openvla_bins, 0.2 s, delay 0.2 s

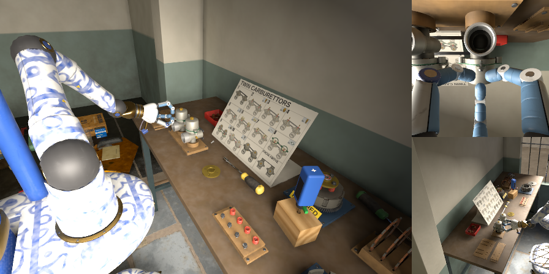R -152 -98 1028, 81 7 58, -27 -84 47, 17, tips 0 -17 132, 14 9 132, -14 8 133. Base. Camera 1410, 2 -85 -52

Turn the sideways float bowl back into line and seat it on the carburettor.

121 119 116 129 127 130 31 128 128 128 128 128 128 128 128 128 128 128 128
